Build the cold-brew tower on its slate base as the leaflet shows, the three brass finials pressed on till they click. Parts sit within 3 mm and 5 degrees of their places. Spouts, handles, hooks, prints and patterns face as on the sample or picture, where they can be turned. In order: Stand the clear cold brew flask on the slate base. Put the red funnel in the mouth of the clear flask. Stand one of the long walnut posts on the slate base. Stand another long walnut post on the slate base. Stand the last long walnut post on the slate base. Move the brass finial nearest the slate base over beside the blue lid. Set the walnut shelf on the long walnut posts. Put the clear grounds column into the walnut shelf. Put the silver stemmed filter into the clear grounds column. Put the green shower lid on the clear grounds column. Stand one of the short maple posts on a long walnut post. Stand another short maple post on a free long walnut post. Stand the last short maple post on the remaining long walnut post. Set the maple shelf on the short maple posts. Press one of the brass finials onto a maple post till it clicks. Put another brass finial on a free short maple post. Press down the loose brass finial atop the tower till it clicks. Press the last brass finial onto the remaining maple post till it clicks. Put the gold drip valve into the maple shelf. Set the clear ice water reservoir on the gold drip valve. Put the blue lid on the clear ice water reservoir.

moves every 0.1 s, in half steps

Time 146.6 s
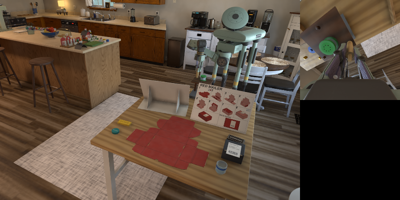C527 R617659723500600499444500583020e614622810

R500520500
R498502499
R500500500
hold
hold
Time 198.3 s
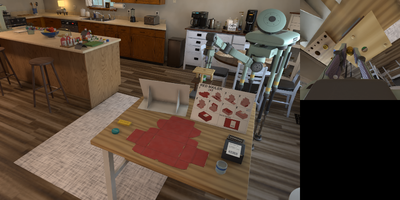C527 R626638692502600500466501594020e684614752

R432518495501508503500
R461524497
R479522500
R494512499
R500506500
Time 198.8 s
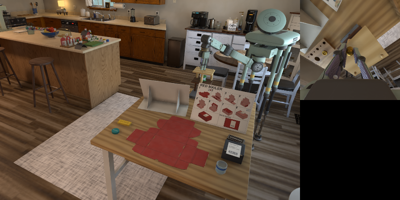C527 R618642691500600500468500595020e683616743

hold
hold
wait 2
R503500499
R506502501
R509504500
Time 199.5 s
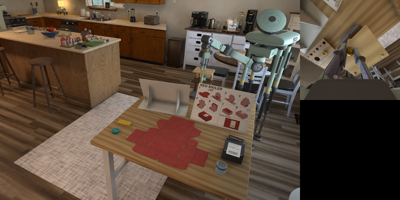C527 R619643692500600500468500595020e683617745

R509506500
R507506499
R504508500
R504510502
R502510501
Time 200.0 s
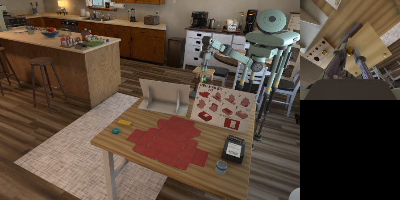C527 R621645692500600500468500595020e682618748

R500510500
R500510500
R500510500
R500510500
R500510500
